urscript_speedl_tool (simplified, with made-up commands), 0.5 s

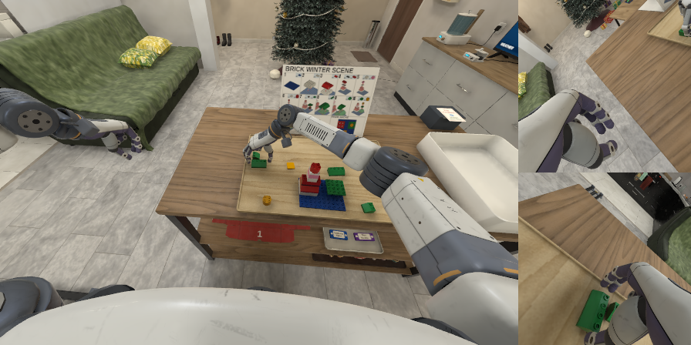R 1 523 487, 0 100 0, -100 0 3, 70, tips 15 5 125, 24 89 126, 6 90 125, -10 40 66, -21 39 60. L -391 374 380, 0 100 0, -26 0 -97, 16, tips 15 -31 124, 24 -62 126, 6 -62 125, -10 -40 66, -22 -39 60. Base. Head 5 51. Camera 1365, 0 78 63, 100 0 0

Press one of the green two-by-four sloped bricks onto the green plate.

right: speedl(in_tool([0.000, 0.000, 0.023, 0.00, 0.00, 0.00]), a=5)
right: rq_move(69)
right: set_thumb([0.000, 0.000, 0.000])
right: set_index([0.000, 0.000, 0.000])
right: set_middle([0.000, 0.000, 0.000])
right: set_ring([0.000, 0.000, 0.000])
right: set_little([0.000, 0.000, 0.000])
left: speedl(in_tool([0.000, 0.000, 0.000, 0.00, 0.00, 0.00]), a=5)
left: rq_move(213)
left: set_thumb([0.000, 0.000, 0.000])
left: set_index([0.000, 0.000, 0.000])
left: set_middle([0.000, 0.000, 0.000])
left: set_ring([0.000, 0.000, 0.000])
left: set_little([0.000, 0.000, 0.000])
set_base([0.000, 0.000, 0.000])
set_head([0.00, 0.00])
